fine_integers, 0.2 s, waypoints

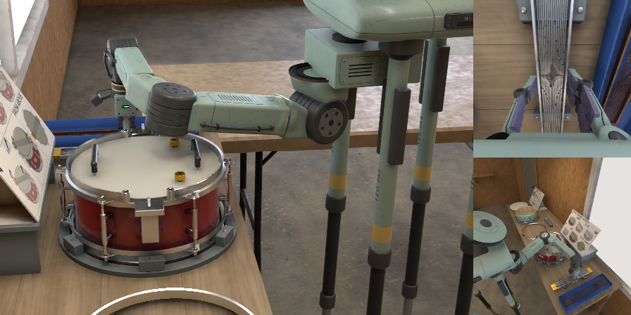R 627 -283 858, 0 0 -100, -12 -99 0, 51. Base. Camera 826 1581 1658, -23 -88 -41, -97 25 1
62652,-28272,85804,31360,-1877,16,5128,0,0,0

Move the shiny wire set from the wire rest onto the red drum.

62652,-28273,86904,31355,-1874,14,4246,2,0,1
